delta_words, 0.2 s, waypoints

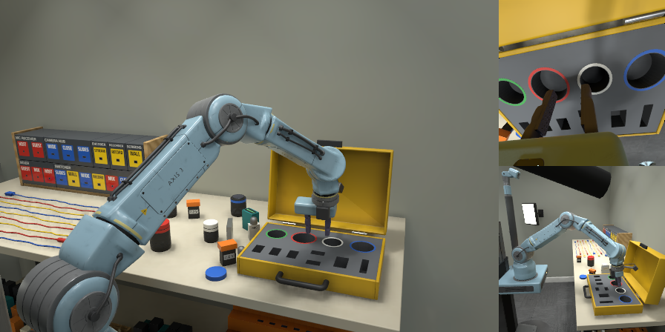R 193 464 994, 6 99 16, 94 0 -34, 39. Base. Camera 544, -1 27 96, 100 2 0

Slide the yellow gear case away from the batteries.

R right 2 down 1 cw 2 B500500500
